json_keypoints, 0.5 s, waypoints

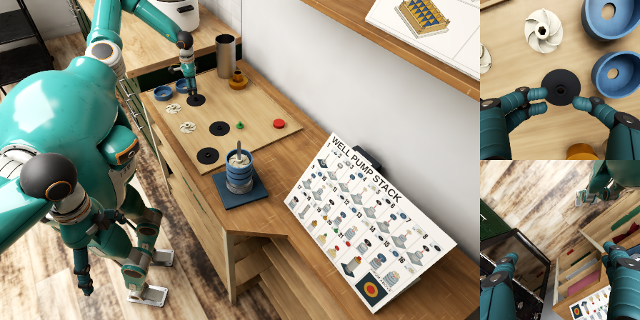R 254 -359 1135, 0 -1 -100, 0 100 -1, 126, tips 0 -75 146, 12 74 147, -12 74 147. L 220 529 870, 1 0 -100, -32 95 -1, 33, tips 0 25 129, 12 -25 131, -12 -25 131. Base. Camera 558 -613 1730, -7 66 -75, 99 10 -1
{"right": {"points": [253.4, -358.8, 1255.2, 253.3, -432.5, 1135.6, 253.7, -286.4, 1134.7], "thumb": [0.0, -74.9, 145.6], "index": [11.5, 73.6, 146.7], "middle": [-11.5, 73.6, 146.7]}, "left": {"points": [219.0, 529.5, 990.4, 211.9, 554.4, 870.3, 228.7, 504.1, 870.6], "thumb": [0.0, 25.4, 129.3], "index": [11.5, -24.6, 130.6], "middle": [-11.5, -24.8, 130.6]}, "base": [0.0, 0.0, 0.000]}

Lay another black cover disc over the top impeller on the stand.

{"right": {"points": [253.8, -358.9, 1255.1, 253.7, -432.7, 1135.5, 254.1, -286.6, 1134.6]}, "left": {"points": [230.3, 533.9, 933.3, 222.9, 558.8, 813.2, 240.0, 508.9, 813.4], "thumb": [0.0, 25.0, 129.2], "index": [11.5, -24.7, 130.5], "middle": [-11.5, -24.9, 130.5]}, "base": [-0.1, 0.1, 0.000]}
